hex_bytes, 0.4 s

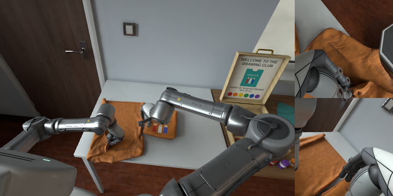R 18 671 524, -3 100 8, -33 -9 94, 41, tips 14 22 134, 25 79 136, 6 80 135, -11 80 131. L -176 827 487, -47 88 4, -88 -47 9, 0, tips 17 -41 135, 26 -53 135, 6 -54 135, -11 -52 132. Base. Camera 863, 3 70 72, 100 -4 0

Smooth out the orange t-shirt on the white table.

8008008008008008009A1800800800800800800800800800800800800800800800800800800CEA7A7A898BF8516168688056B88368006CE803800800800
